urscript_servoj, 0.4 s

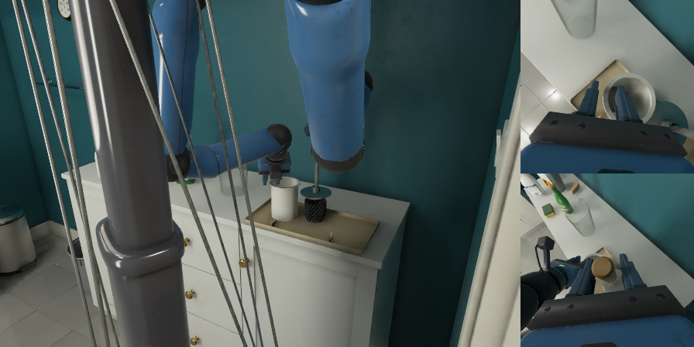R joints -40 30 80 34 -78 134, 488 283 304, 2 72 -69, 100 -2 0, 44. L joints 6 -17 113 -32 -77 -118, 380 366 136, 24 55 -80, 91 -41 0, 32. Torso joints 815. Base. Camera -231 -589 604, 48 80 -37, 85 -52 -2
servoj([-0.6953, 0.5298, 1.3895, 0.5914, -1.3591, 2.3356]) # right
rq_move(134) # right
servoj([0.1123, -0.3029, 1.9657, -0.5625, -1.3385, -2.0590]) # left
rq_move(168) # left
set_torso([0.815])
set_base([0.000, 0.000, 0.0000])

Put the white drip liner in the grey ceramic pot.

servoj([0.1132, -0.3022, 1.9467, -0.5639, -1.3218, -2.0502]) # left
set_base([0.000, 0.000, 0.0001])
